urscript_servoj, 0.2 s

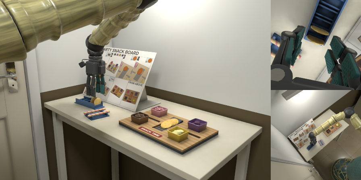R joints 109 12 61 93 -69 -64 -25, 730 121 85, -2 3 -100, 99 11 -1, 52. Torso joints 657. Base. Camera -21 -773 417, 73 63 -27, 65 -76 0
servoj([1.9000, 0.2039, 1.0634, 1.6155, -1.2063, -1.1145, -0.4360])
rq_move(137)
set_torso([0.657])
set_base([0.000, 0.000, 0.0000])

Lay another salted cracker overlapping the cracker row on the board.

servoj([1.9049, 0.1300, 1.0535, 1.5659, -1.1886, -1.1230, -0.3111])
set_base([0.000, 0.000, 0.0004])
